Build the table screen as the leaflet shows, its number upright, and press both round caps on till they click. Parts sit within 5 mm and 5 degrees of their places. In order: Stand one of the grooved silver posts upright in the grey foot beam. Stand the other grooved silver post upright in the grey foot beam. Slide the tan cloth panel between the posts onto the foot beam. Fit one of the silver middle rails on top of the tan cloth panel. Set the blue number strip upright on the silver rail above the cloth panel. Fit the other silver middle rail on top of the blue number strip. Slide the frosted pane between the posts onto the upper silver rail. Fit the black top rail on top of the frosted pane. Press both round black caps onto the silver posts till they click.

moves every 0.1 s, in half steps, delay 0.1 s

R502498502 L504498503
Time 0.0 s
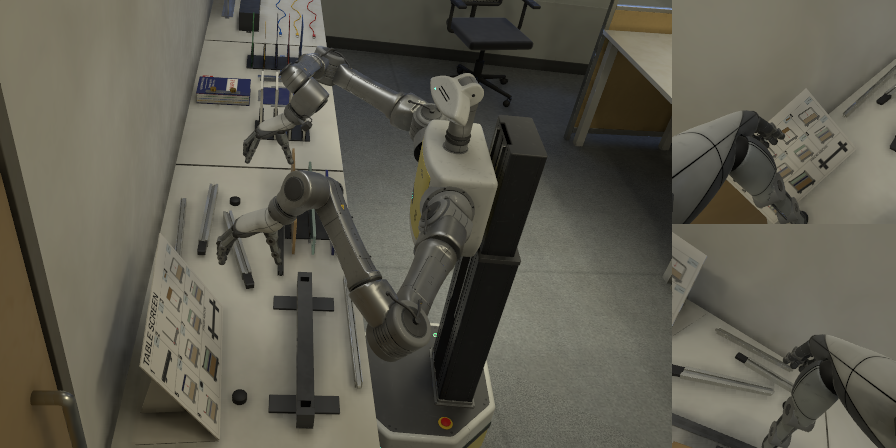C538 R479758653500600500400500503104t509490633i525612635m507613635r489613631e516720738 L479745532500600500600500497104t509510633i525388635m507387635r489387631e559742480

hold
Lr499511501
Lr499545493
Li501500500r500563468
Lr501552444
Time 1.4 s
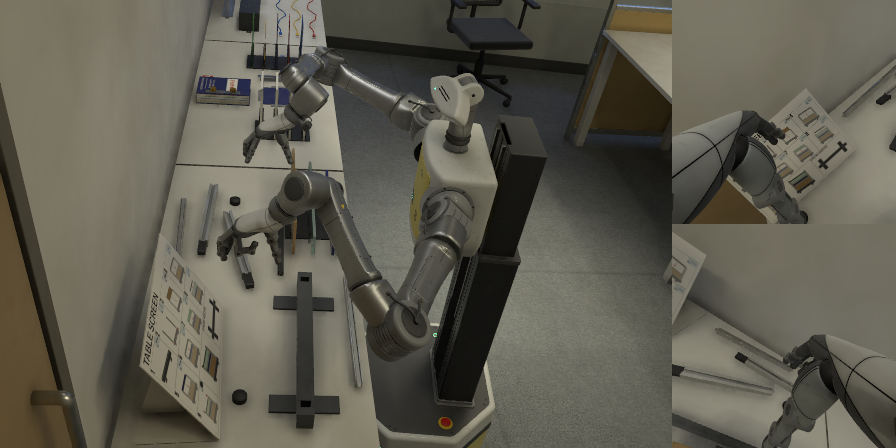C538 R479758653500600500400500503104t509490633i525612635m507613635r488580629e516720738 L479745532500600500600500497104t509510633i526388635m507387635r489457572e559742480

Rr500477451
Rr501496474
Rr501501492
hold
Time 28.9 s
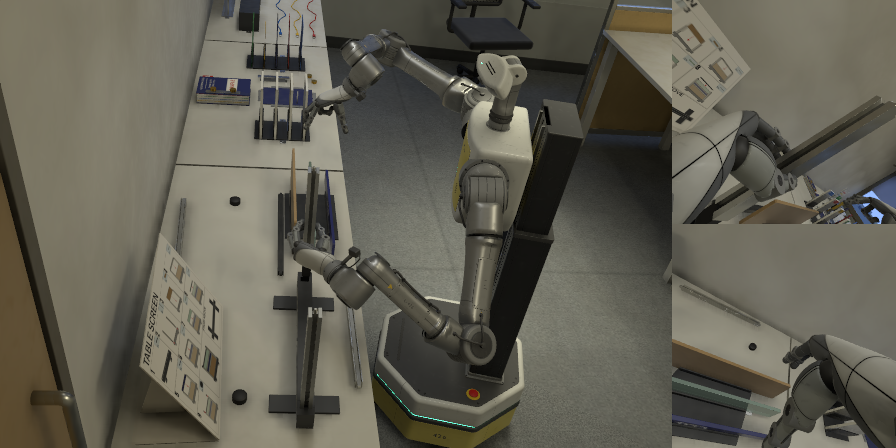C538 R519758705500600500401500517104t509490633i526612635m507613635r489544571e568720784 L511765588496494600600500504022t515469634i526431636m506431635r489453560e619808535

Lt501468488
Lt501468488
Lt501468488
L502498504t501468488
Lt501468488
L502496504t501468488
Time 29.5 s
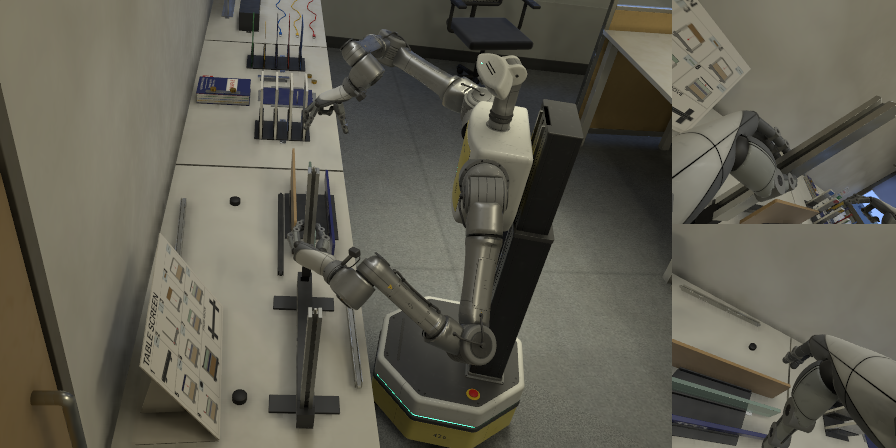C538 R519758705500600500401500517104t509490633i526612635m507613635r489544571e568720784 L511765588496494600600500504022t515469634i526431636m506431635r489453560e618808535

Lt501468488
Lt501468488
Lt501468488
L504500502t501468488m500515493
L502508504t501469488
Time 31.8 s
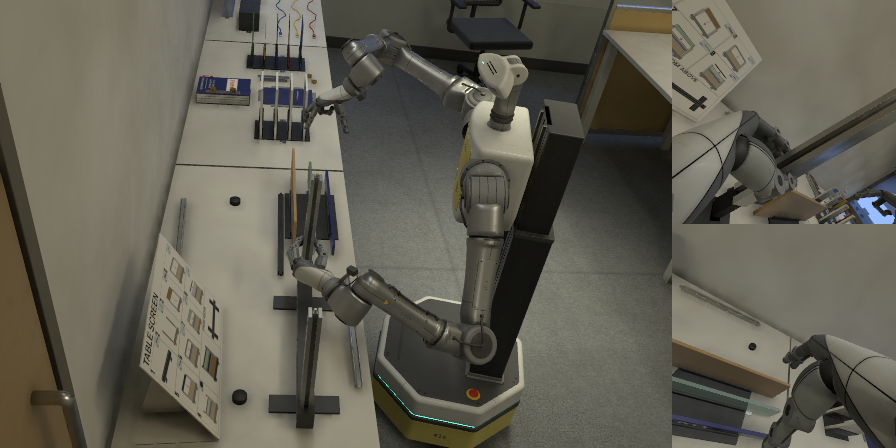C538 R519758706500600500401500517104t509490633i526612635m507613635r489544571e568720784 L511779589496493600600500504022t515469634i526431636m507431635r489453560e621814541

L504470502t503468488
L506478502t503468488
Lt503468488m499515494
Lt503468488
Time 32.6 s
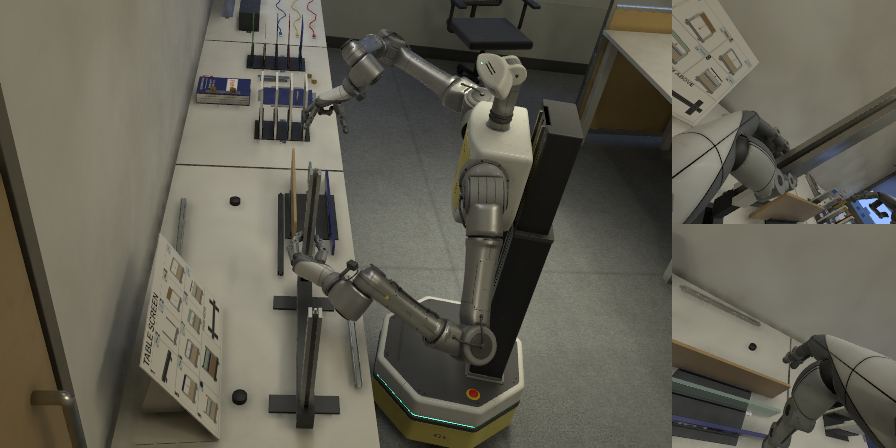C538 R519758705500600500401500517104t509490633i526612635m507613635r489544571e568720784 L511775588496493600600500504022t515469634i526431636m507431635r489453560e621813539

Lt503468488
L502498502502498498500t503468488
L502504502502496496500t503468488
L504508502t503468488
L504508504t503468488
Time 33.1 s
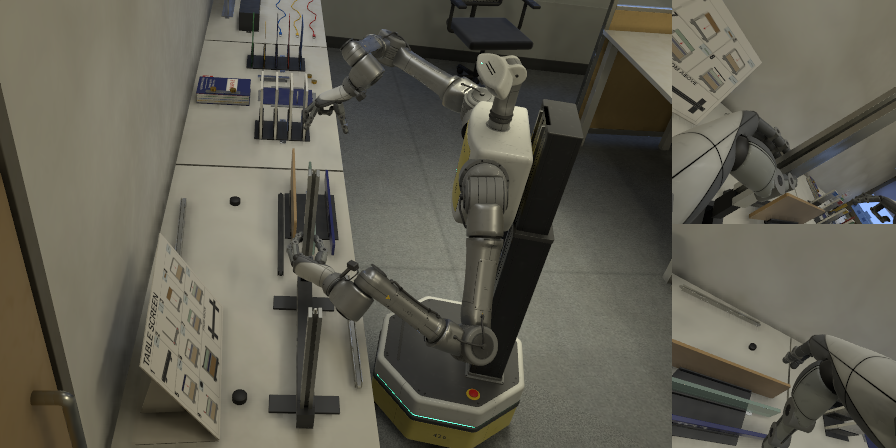C538 R519758705500600500401500517104t509490633i526612635m507613635r489544571e568720784 L511776588494492600600498506022t515469634i526431636m507431635r489453560e622813540

L502506502t503468488
L502502502t503468488
Lt503469488
L502498502t503469488
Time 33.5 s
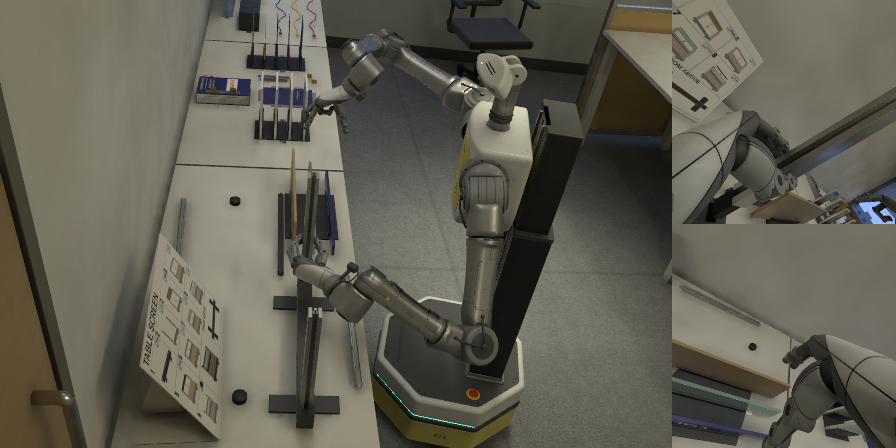C538 R519758705500600500401500517104t509490633i526612635m507613635r489544571e568720784 L510778589494492600600498506022t515469634i526431636m507431635r489453560e622813540

Lt503468488
Lt503468488
L504500502t503468488
L504504500t502469488
L504508500t502469488
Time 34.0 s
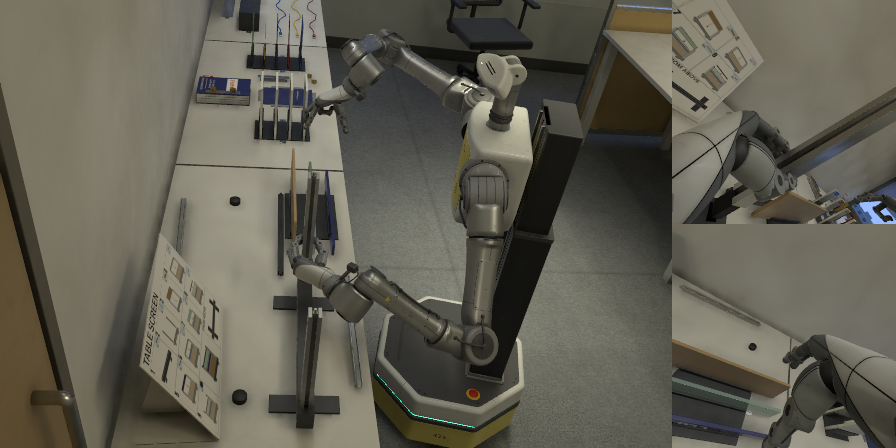C538 R519758705500600500401500517104t509490633i526612635m507613635r489544571e568720784 L511778589494492600600498506022t515469634i526431636m507431635r489453560e623814541

L502512500t502468488
L502514502t502468488
L502510502t502468488
L502504502t502469488
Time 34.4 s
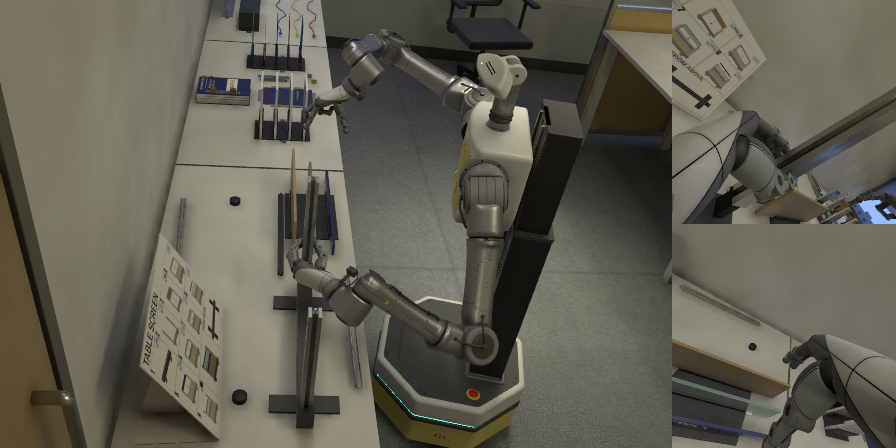C538 R519758705500600500401500517104t509490633i526612635m507613635r489544571e568720784 L511782589494492600600498506022t515469634i526431636m507431635r489453560e623815542

Lt502469488
Lt502469488
Lt502468488
Lt502468488
L502508502t502469488
L502526502498498500500t502469488
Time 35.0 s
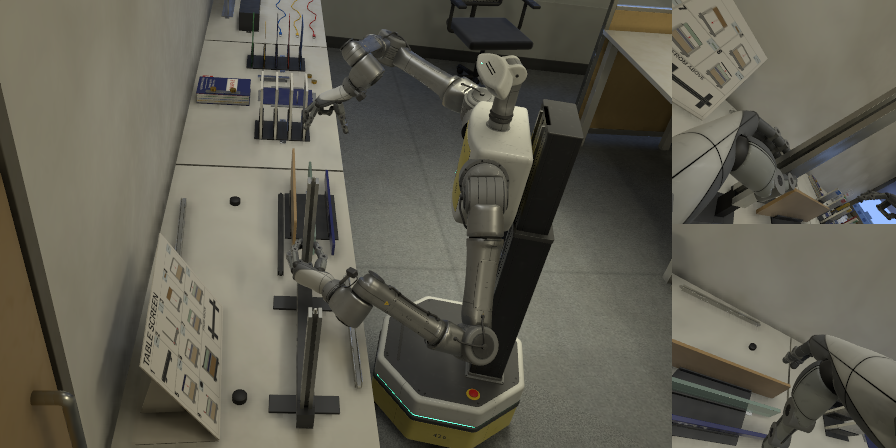C538 R519758705500600500401500517104t509490633i526612635m507613635r489544571e568720784 L510782589494492600600498506022t515469634i526431636m507431635r489453560e623815542

L502534502t502469488
L502534502t502469488
L502526502500500498500t502469488
L504514502t502468488
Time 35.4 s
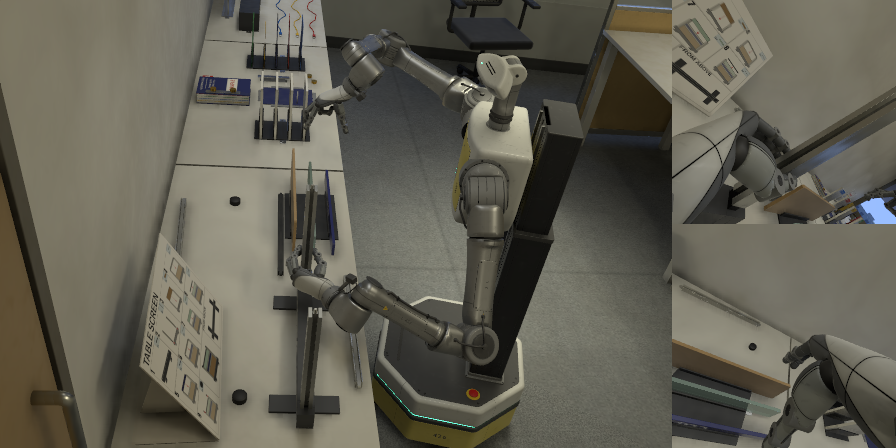C538 R519758705500600500401500517104t509490633i526612635m507613635r489544571e568720784 L510790589493493600600498507022t515469634i526431636m507431635r489453560e625818545

L504506502t502469488
Lt502469488
L502498500t502469488
Lt502469488
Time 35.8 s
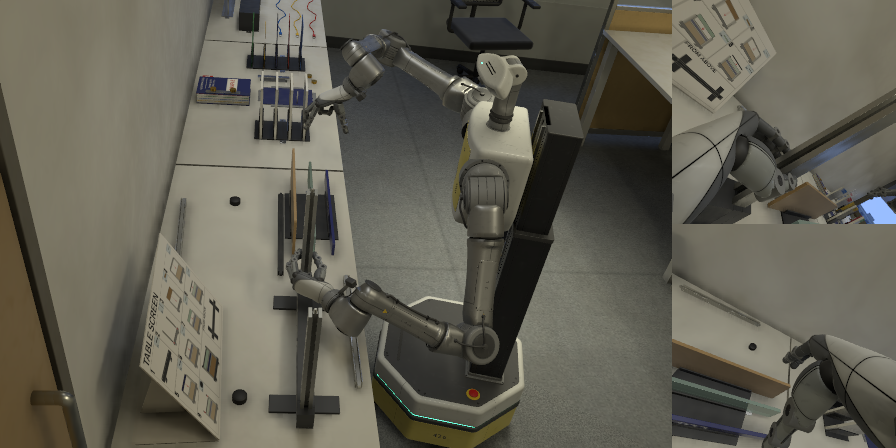C538 R519758705500600500401500517104t509490633i526612635m507613635r489544571e568720784 L511791589493493600600497507022t515469634i526431636m507431635r489453560e625818545

Lt502469488
L502500502t500484495i499509497m499508497
Lt500501500i500501500m500501500
Li500499500m500499500
hold
L502498502t500499500i500499500m500499500
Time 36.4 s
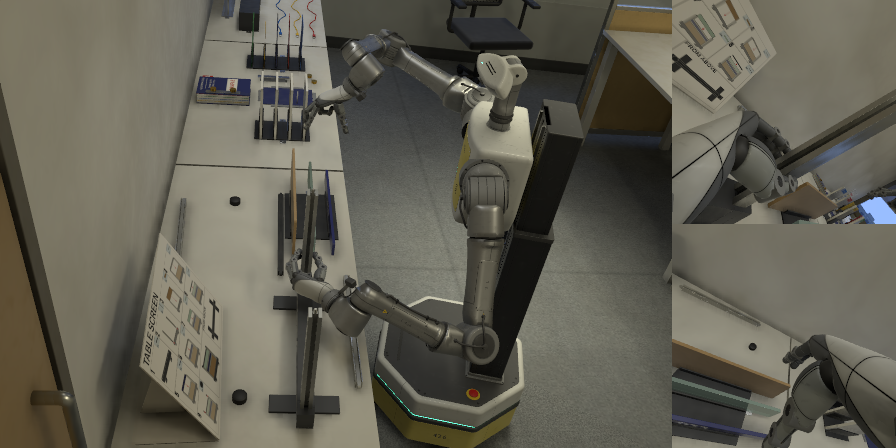C538 R519758705500600500401500517104t509490633i526612635m507613635r489544571e568720784 L510791589493493600600497507026t515472634i526430636m507429636r489453560e625818545

L502496502t500500499i500499500m500499500
L503496488t499504500i500495500m500495500
L504498468t499507500i499492500m500492500r500502505
Rt501505501i500496501m500497500 L505500452t500498500i499501500m500502500
Rt501509501i500493501m500493500 L506500446498500502500t501495500r500501506
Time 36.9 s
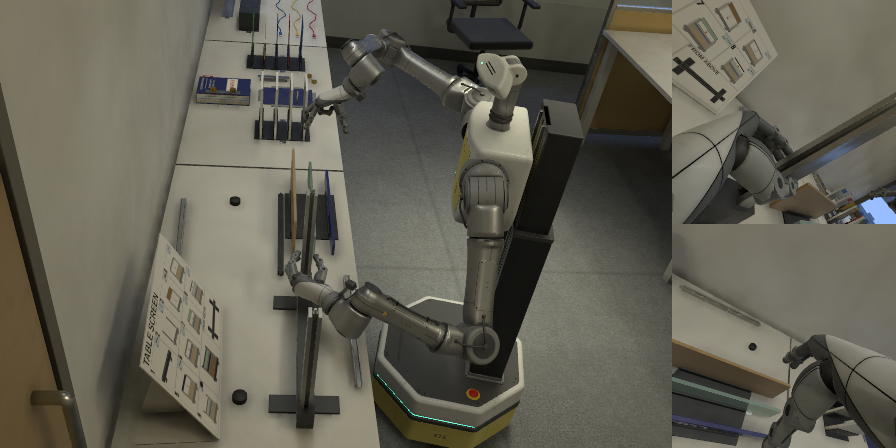C538 R519758705500600500401500517104t509490633i526612635m507613635r489544571e568720784 L511791584493493600600497507037t514476634i526424636m507423636r489454563e625817544

Rt502511500i500490500m500490500 L499492454492500501500t501494500r500501505
Rt502510500i500490500m500489500 L488478467488502503500r500501505
Rt502509500i500491499m500489500 L473454486482504503500t500498500r500501504
Rt502509500i500491500m500490500 L457430507476504504500
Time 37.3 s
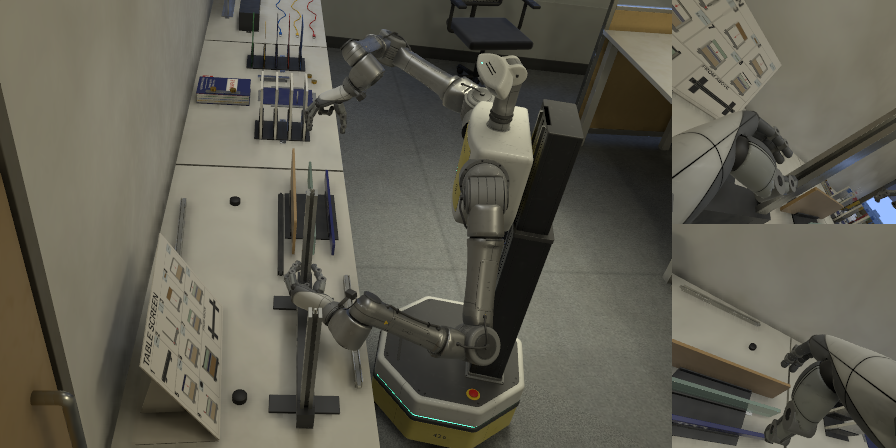C538 R519758705500600500401500517080t511503634i526599636m506600635r489544571e568720784 L509789575494499600600499506025t515470634i525429636m507429636r489456569e620812539

Rt502510500i500490500m500490500 L448412526474504504500
Rt502511500i500490500m500490500 L447406538476502504500
Rt502510500i500489500m500489500 L453414541482502503500
Rt502509500i500489500m500489500 L463432538488500501500
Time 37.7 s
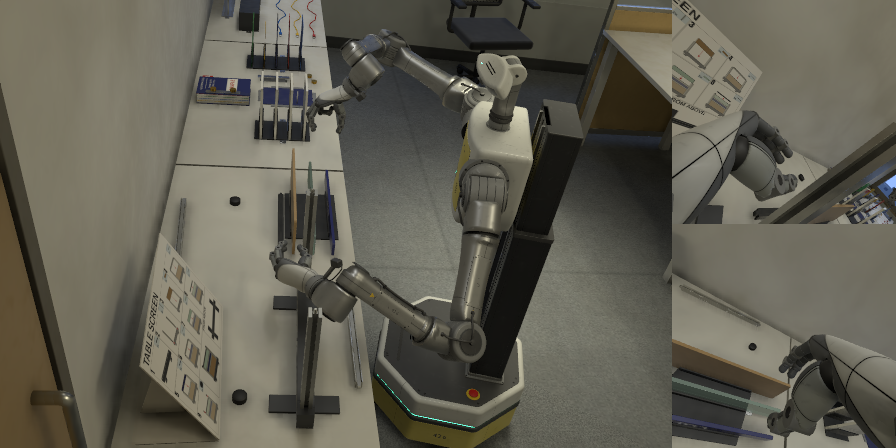C538 R519758705500600500401500517054t513516634i526586636m506587635r489544571e568720784 L498772580497517598600502502024t515469634i525429636m507429636r489456571e605798529

Rt501509500i500489500m500489500 L476452528494500502500
Rt501509500i500494500m500489500 L491476513
Rt501508500i500494500m500495500 L500492504
Rt500502500i500496500m500496500
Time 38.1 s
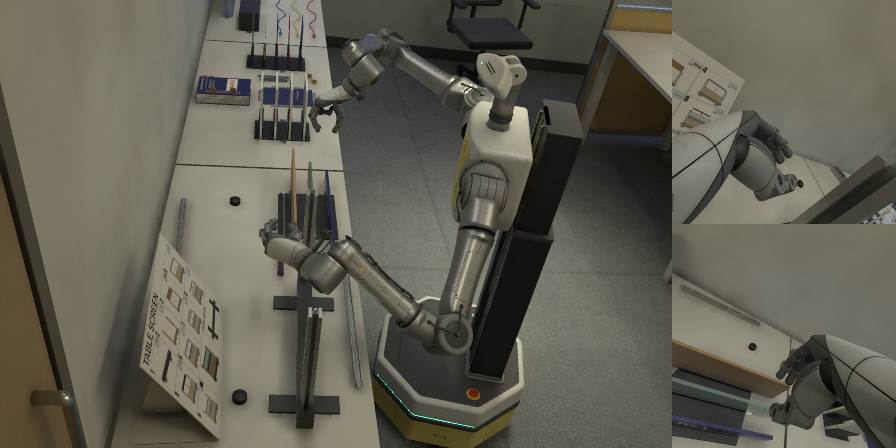C538 R519758705500600500401500517030t515527634i526575636m506573635r489544571e568720784 L493764585498521598600503502024t515469634i525429636m507429636r489456571e600794528

Ri500499500m500499500
Rt500506499i499496499m500495499r500500499 L502498502
Rt500501500i500499500m500499500r501500500
Rt500502500i500498500m500499500
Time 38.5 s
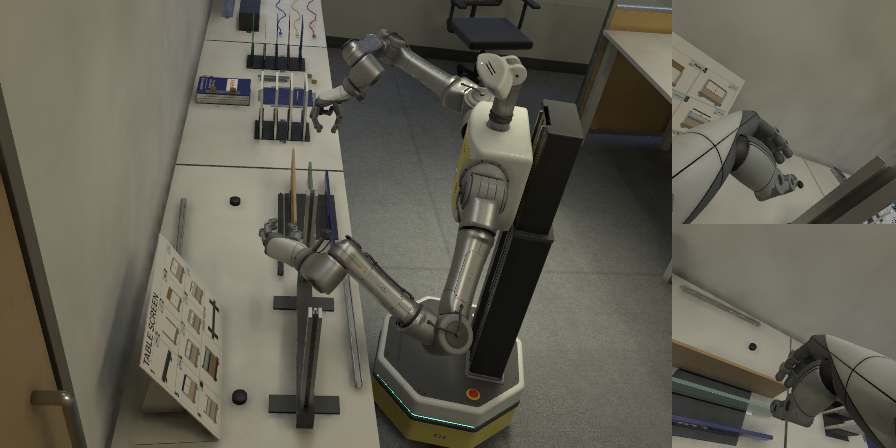C538 R519758705500600500401500517022t515531634i525570635m506569635r489544571e568720784 L493764585497521598600503502024t515469634i525429636m507429636r489456571e599794528

Rt500499500i500501500m500502500r500500501
R504498502
R506498502
hold
hold
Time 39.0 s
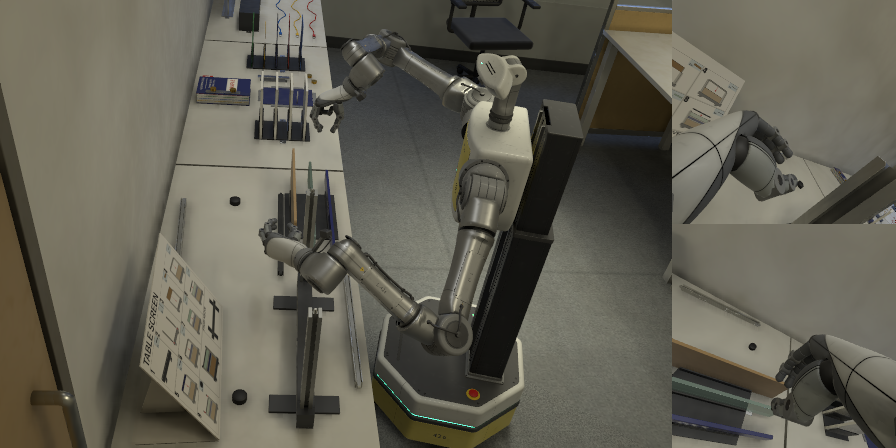C538 R519758706500600500401500517023t515531634i525571635m506571635r489544572e568720784 L493764585497521598600503502024t515469634i525429636m507429636r489456571e599794528

R502498502
B500500501
B498501509
B494502524
B490503541
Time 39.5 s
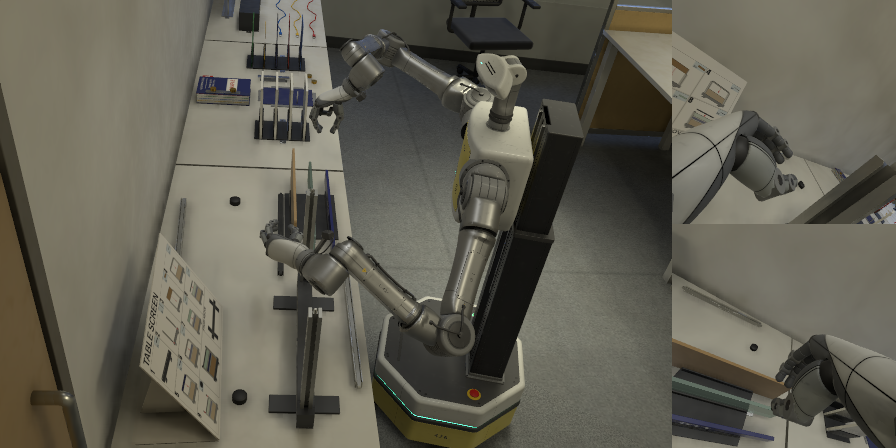C538 R518758701500600500401500514024t515531634i525571635m506571635r489544572e565720781 L496764580494521598600503505024t515469634i525429636m507429636r489456571e605794526

B486504554
B484506563
B483506567
B483505566
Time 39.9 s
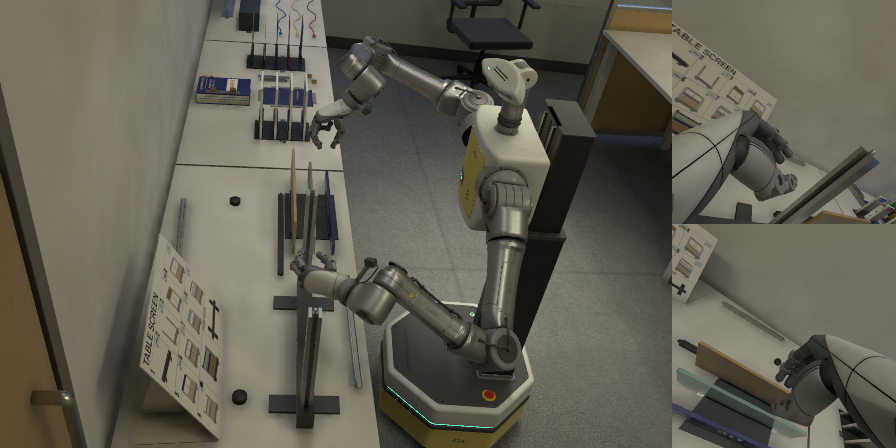C538 R520757673500600500400500496024t515531634i525571635m506571635r489544572e551720760 L520764549477521595597503523024t515469634i525429636m507429636r489456571e636794516

L501498504498500499500 B485504560
B488504550
B491503536
B495502519
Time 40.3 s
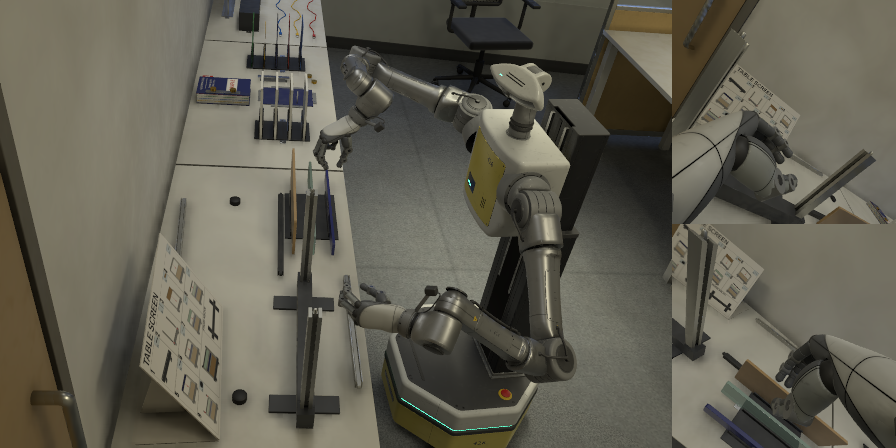C538 R525757650500600500402500481024t515531634i525571635m506571635r489544572e543720741 L544764528463522590593503538024t515469634i525429636m507429636r489456571e664794513

hold
hold
hold
hold
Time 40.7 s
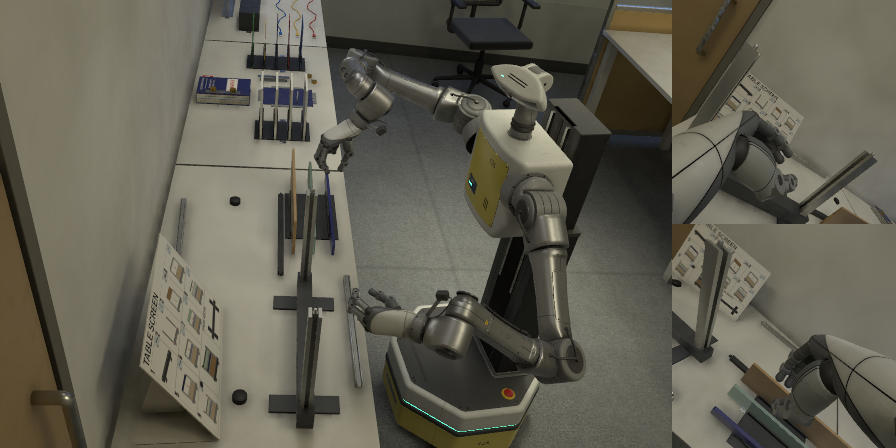C538 R525758649500600500402500480024t515531634i525571635m506571635r489544572e542720740 L545764527462522590592503539024t515469634i525429636m507429636r489456571e665794513

hold
hold
hold
R500500504 L500498509
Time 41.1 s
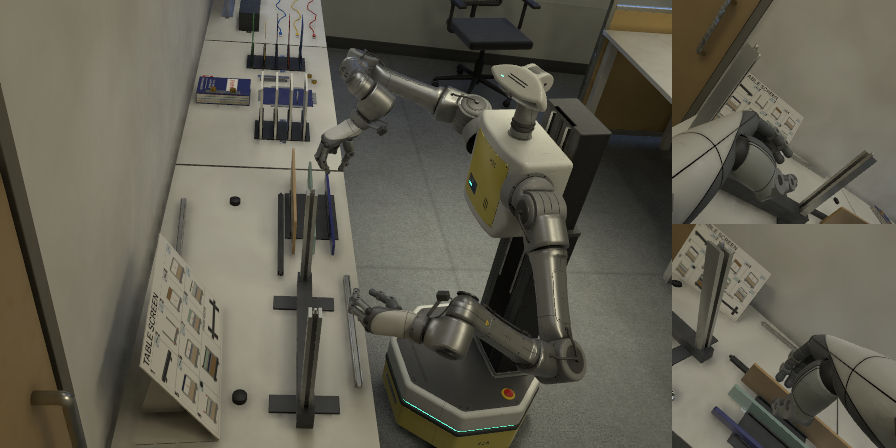C538 R526758649500600500402500480024t515531634i525571635m506571635r489544572e542720740 L545764527462522590592503539024t515469634i525429636m507429636r489456571e665794513

R496504518 L493496532494500499500
R492510531 L484496561488502497500
R487522545497502501500 L479492590482504496500
R485532550 L480490608478504496500
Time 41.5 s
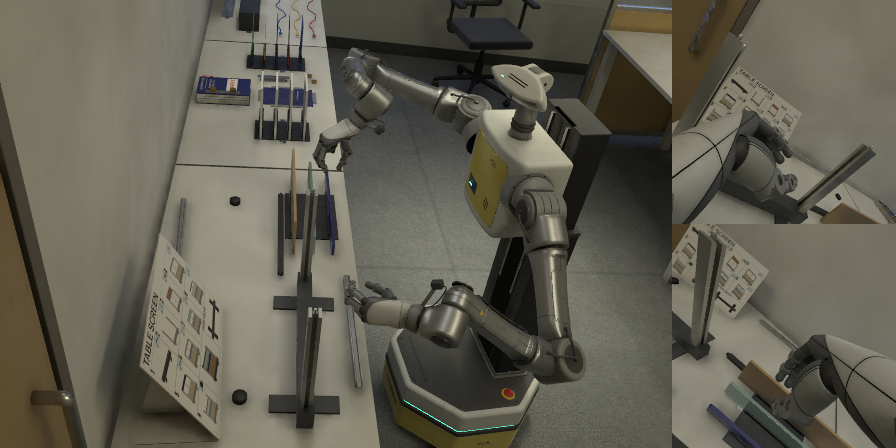C538 R524760654500600500402500480024t515531634i525571635m506571635r489544572e544722746 L542764538464530588593504537024t515469634i525429636m507429636r489456571e663791511

R485540550497502501500 L482488613476504495500
R488542549497502501500 L483486614474504494500e445480489
R488544549497504501500 L483486614472504493500e425484495
R487544551 L481488615471504495500
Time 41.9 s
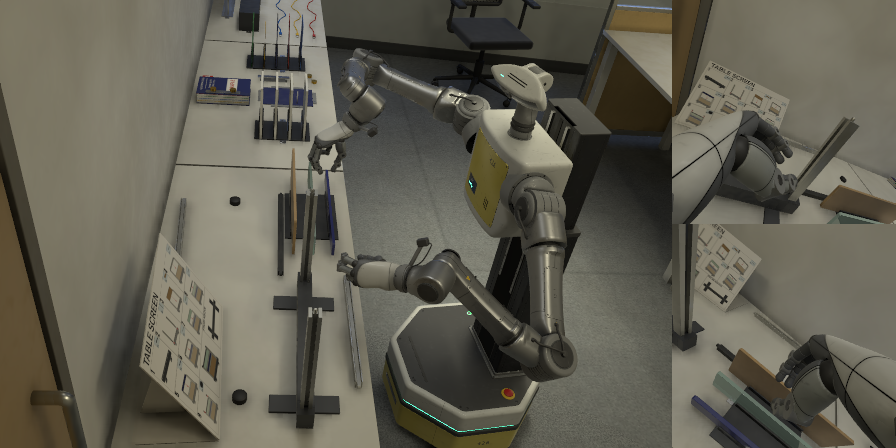C538 R520770665499600498402499482024t515531634i525571635m506571635r489544572e549727758 L538763563468548582594507533024t515469634i525429636m507429636r489456571e652787509

R487542551497502501500 L479488614471504495500
R485538550497504501500 L479490614470506493500
R484534552 L477492613470506493500
R483532554497502501500 L475496612469506494500
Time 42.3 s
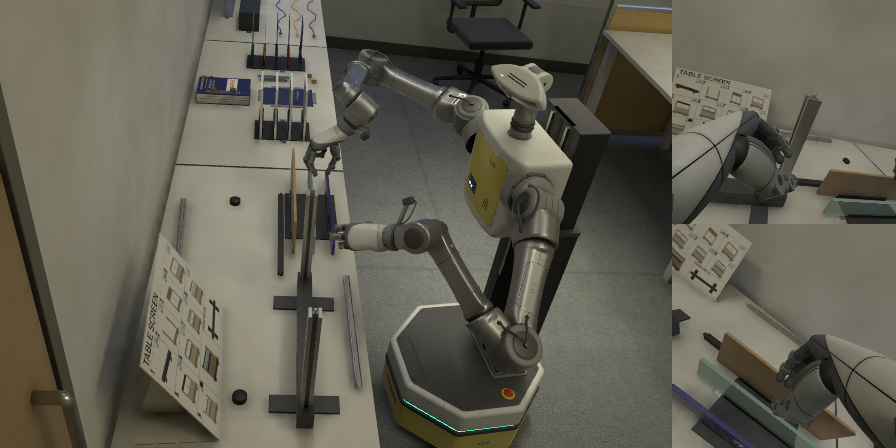C538 R516779676499600497401499484024t515531634i525571635m506571635r489544572e556731768 L533762587474567570596508528024t515469634i525429636m507429636r489456571e628781511

R481528553497504501500 L471498612468506493500
R480524555497504501500 L468502613468504493500
R479518554497502501500 L465506610468504493500
R476512555497502501500 L462510608468506493500
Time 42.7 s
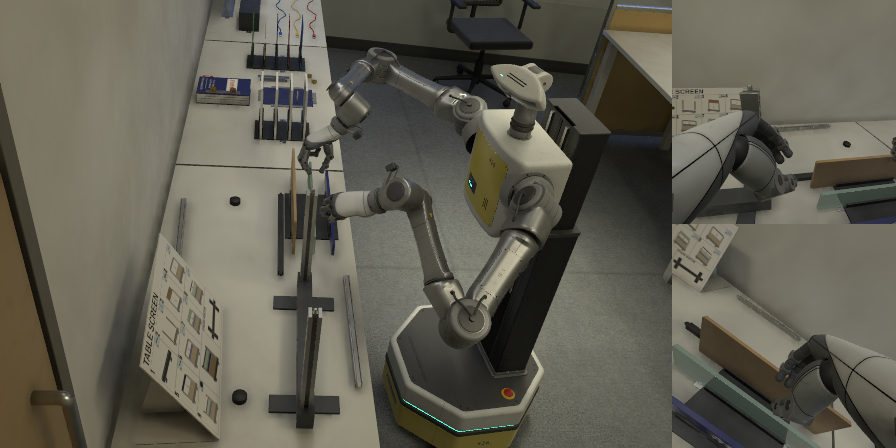C538 R512784687499600495401498486024t515531634i525571635m506571635r489544572e564733777 L526764610480583552597509522024t515469634i525429636m507429636r489456571e599773524

R474506554497504501500 L458514606468506493500
R473502556497504501500 L455518605468506493500
R471498557496504503500 L452524601468506493500
R470492554496504503500 L450530596468506493500
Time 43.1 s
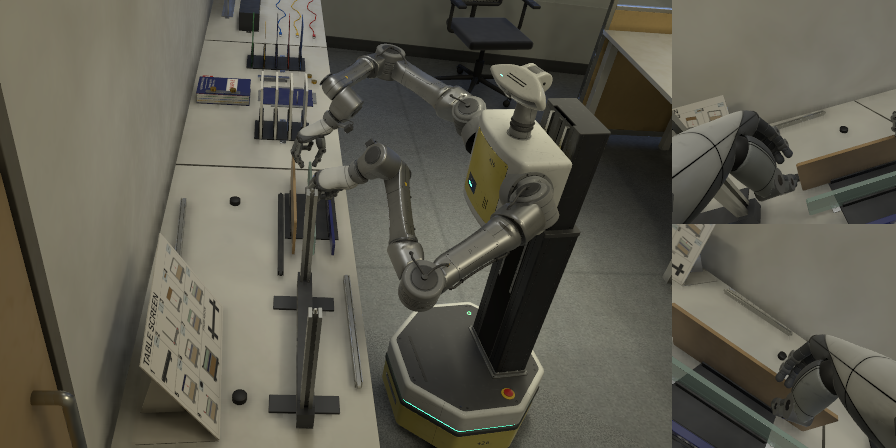C538 R505785699498600493401497489024t515531634i525571635m506571635r489544572e572732784 L516768632487594531598509515024t515469634i525429636m507429636r489456571e576764546

R468488553497504501500 L445536591468506493500
R469486552497502501500 L443542586468504493500
R471490548497502501500 L445550574470504493500
R474496541497504501500 L452554559472504493500e471476588
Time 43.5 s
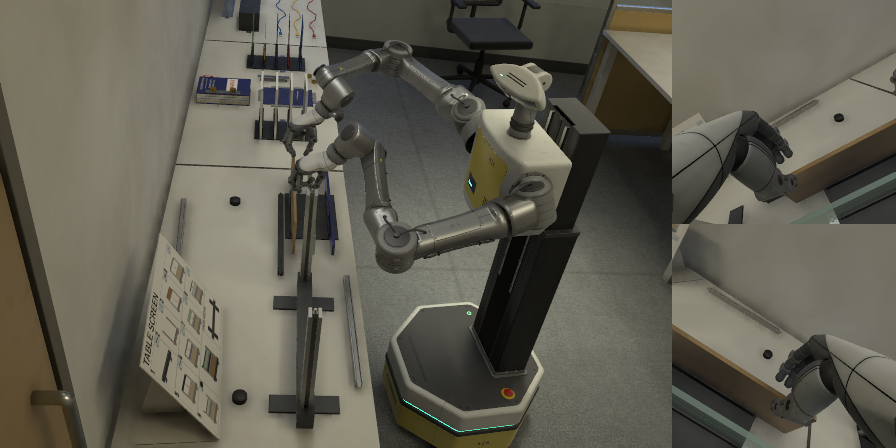C538 R498784711497600490400497491024t515531634i525571635m506571635r489544572e577730788 L504778651494600507599505510024t515469634i525429636m507429636r489456571e564756570

R482512525 L469552536479504497500
R493526510499502502500 L486544515487504498500
R500522500 L496530503
R504510497 L501514498500500500500
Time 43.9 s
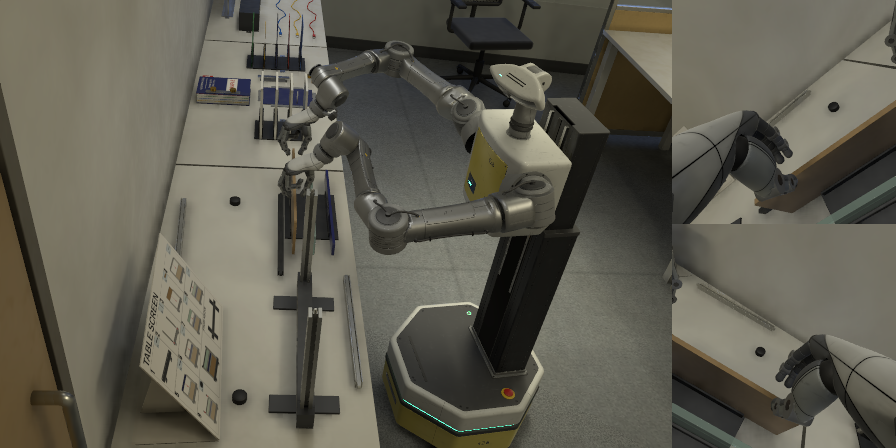C538 R495788715497599490400496493024t515531634i525571635m506571635r489544572e578731789 L499787656496600495600504507024t515469634i525429636m507429636r489456571e562755578

hold
hold
hold
hold
hold
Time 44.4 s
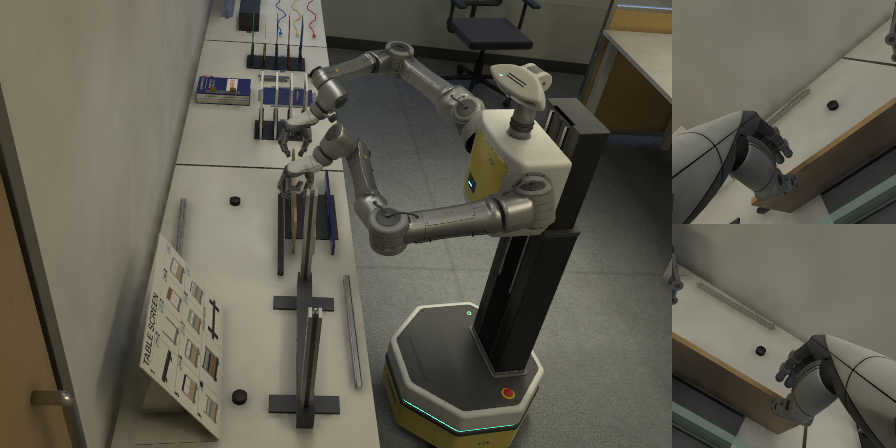C538 R495788715496599490400496493024t515531634i525571635m506571635r489544572e578732789 L499788656496600495600504507024t515469634i525429636m507429636r489456571e562756579

hold
R502496496 L502498496
R503496495 L503498495
R503496495 L503498495
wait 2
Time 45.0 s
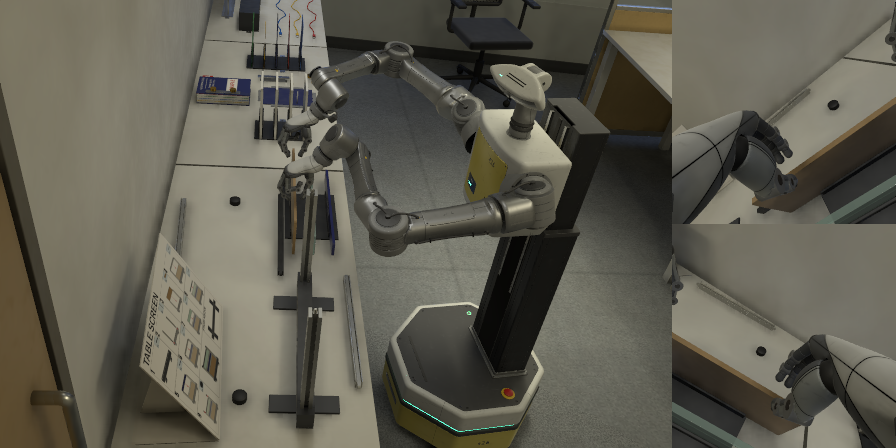C538 R495788714496599490400496493024t515531634i525571635m506571635r489544572e578732789 L499788655496600495600504507024t515469634i525429636m507429636r489456571e562756578

R503500499 L503502499
R503514499 L504514497
R504530497 L504530497
R502542496 L504542497
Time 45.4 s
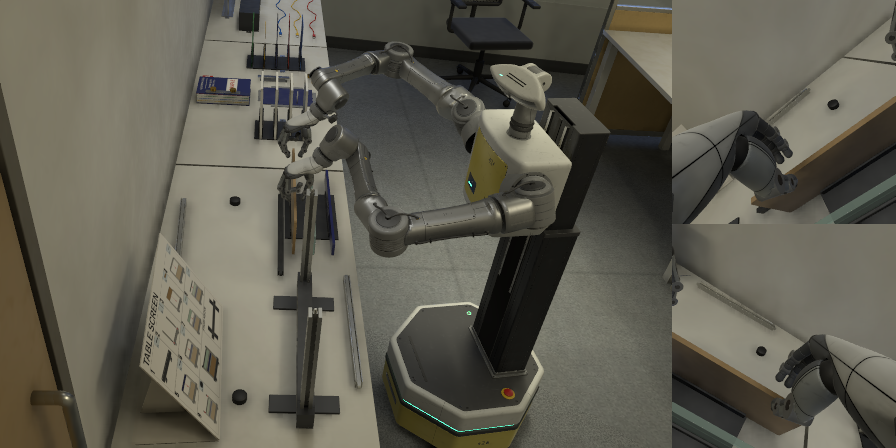C538 R495791714497599490400496493024t515531634i525571635m506571635r489544572e578733788 L499790655496600495600504507024t515469634i525429636m507429636r489456571e562758578

R501546498i500499500m500499500 L501548498t500499500i500503500m499503500
R503542499t501504500i500496500m500495500 L503542499t501495500i500506500m499506500
R503532499t501507500i500492500m500492500 L503532499i500506500m500506500
R503514499t501508501i500496500m500496500 L503514499t501495500i500507500m500506500
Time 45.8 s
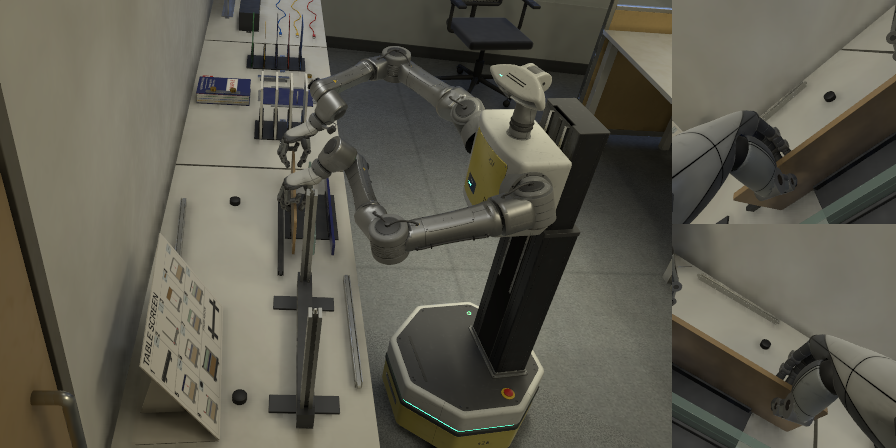C538 R495800714497599490400496493019t516533634i525568635m506568635r489544572e577737788 L499800655496600495600504507017t516467634i525433636m506434636r489456571e564764578

Rt500502501i500495500m500495500 Lt501496500m500505499
Rt500503500i500496500 L504498497t501496500
R503498499t500503499i500498500m500498500r500500499 Lt500498499i500503499m500502499
Rt501511497i499495498m500496498r500500497 Lt501492497i499506498m500505498r500500499
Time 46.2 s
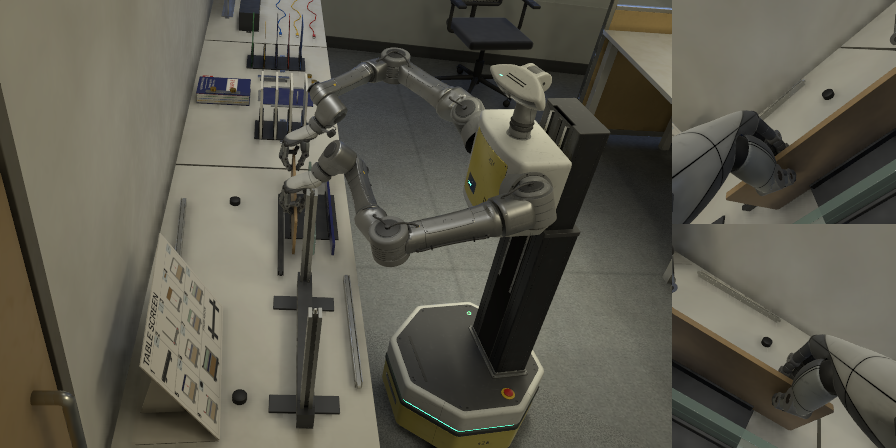C538 R495801714496599490400496493007t516538634i525562635m506562635r489544572e577737788 L499802655496600495600504507007t516462634i525439636m507439635r489456571e564764578

Rt502518494i499492497m500492496 L503498499t501484494i498509496m500509496r500500497
Rt502520492i498490496m500490495r500500497 Lt502480493i498510496m499510496
Rt502519493r500500497 Lt502481493m499509496r500500497
Rt501519493r500500497 Lt501482493r500500497
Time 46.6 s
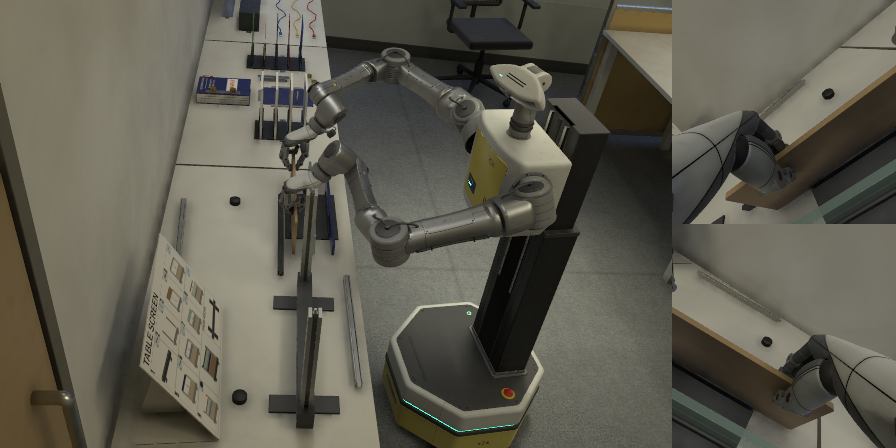C538 R495802714497599490400496493003t517542634i525561635m507561635r489544568e577737788 L499802655496600495600504507003t517460633i525441635m507441635r489456568e564764578

Rt501518493r500500497 Lt501482493r500500497
Rt501518493r500501497 Lt501482493r500499497
Rt501518493r500501497 Lt501482493r500499497
R504494497t501518493r500501497 L503494499t501482493r500499497
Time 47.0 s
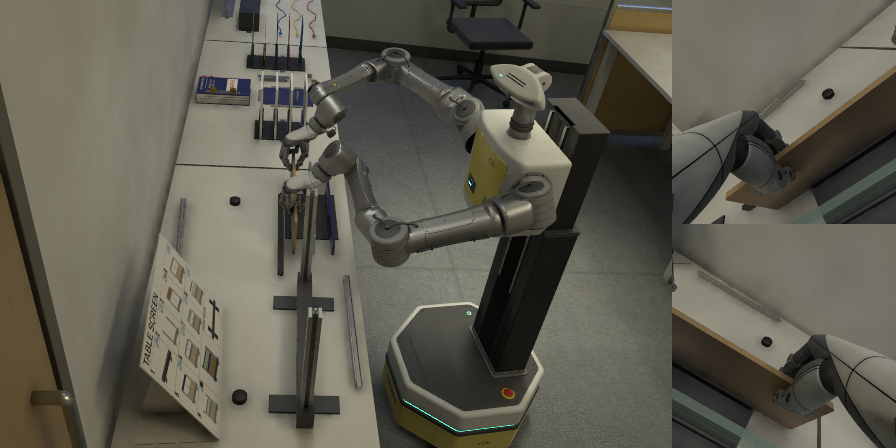C538 R495802714496599490400496493003t517541634i525561635m507561635r489545564e577737788 L499802655496600495600504507003t517460633i525440635m507440635r489455564e564764578

R504478497t501518493 L503478499t501482493r500499497e496486503
R501460498t501518493r500501498 L503460499t501482493e494472499
R501448498t501518493 L503448499t501482493r500499498
R495440496500498500500t501519493i499491497r500501499 L499440497t501482493
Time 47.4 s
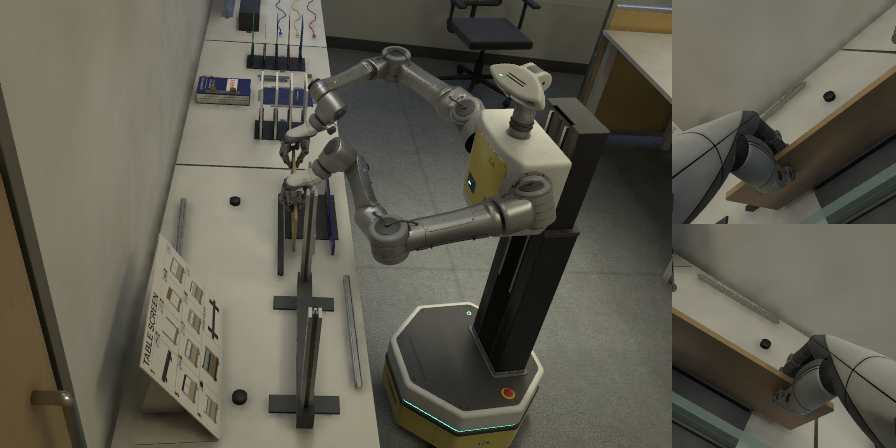C538 R495796714496599490400496493003t517541634i525561635m507561635r489546561e577734788 L499796655496600495600504507003t517460633i525440635m507441635r489454561e563760577

R481424493t501518493 L486422493500496500500t501482493
R468408487500496500500t501518493 L475406488t501482493
R466398477500494500500t501518493 L475396479500496500500t501482493m499509495
R472394467500494500500t501518493 L482396469499494502500t501482493e495438497
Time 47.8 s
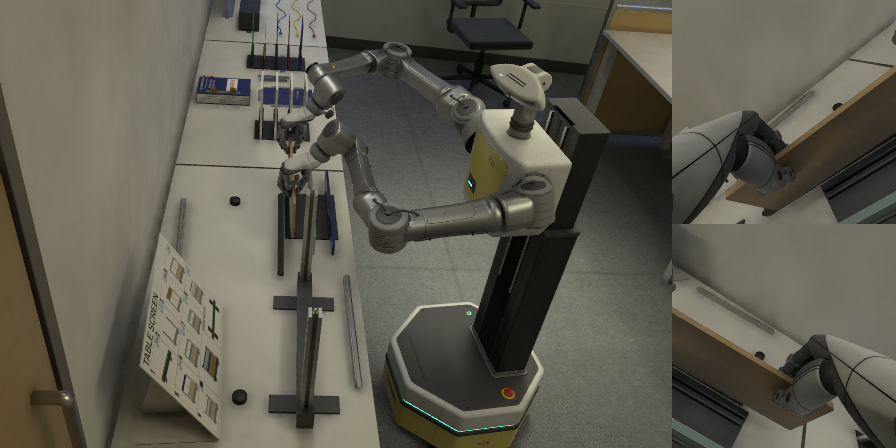C538 R490779713497599490401496491003t517541634i526561635m507561635r489546560e574730785 L495779653497600495600504509003t517460633i525440635m507441635r489454560e561749579

R480394457499496502500t501518493 L493394459499494502500t501482493e496434489
R493396450499496502500t501518493 L504396453500494500500t501482493e503442479
R506398445500496500500t501518493 L514398447t501482493e505448471
R517402442502496501500t501518493 L524402445500496500500t500482493e509446467
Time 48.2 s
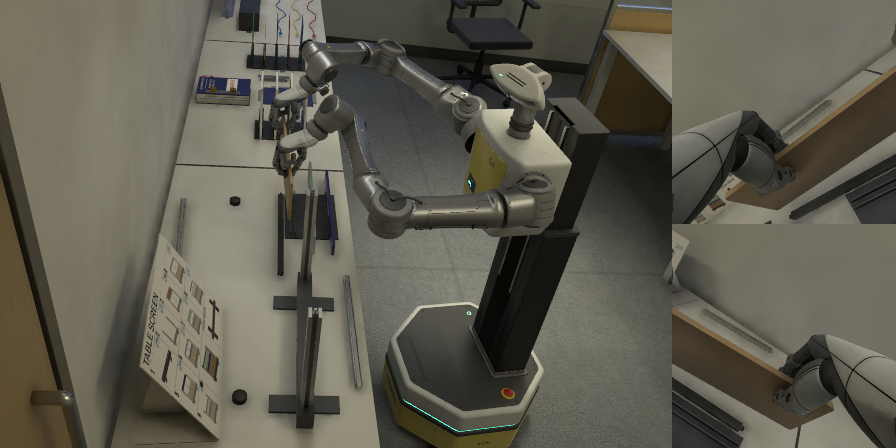C538 R486757703497599489401496487003t517541634i526561635m507561635r489546560e566724778 L494757644496600495599504513003t517460633i525441635m506441635r489454560e561736574

R527408440502496501500t501518493e469464459 L533406440t500482493e517422450
R533410436500496500500t501518493 L540410439500496500500t500482493e529404439
R540410435t501518493 L547410438500496500500t500482493e539396437
R546418436500496500500t501518493 L552416436500496500500t500482493e544412439
